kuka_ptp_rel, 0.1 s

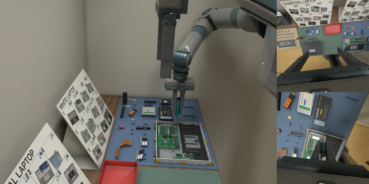R joints 55 76 -92 132 58 -69 -34, 353 -390 94, 0 0 -100, -100 -10 0, 19. L joints 117 43 -91 117 -64 96 -105, 486 193 513, 0 0 -100, 0 -100 0, 128. Torso joints 875. Base. Camera 550 908 736, -1 -92 -39, -100 -1 3

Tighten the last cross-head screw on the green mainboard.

R: PTP_REL {A1 -1.28, A2 -0.03, A3 1.40, A4 0.14, A5 -0.11, A6 -0.36, A7 12.47}
R: GRIP(0.5)
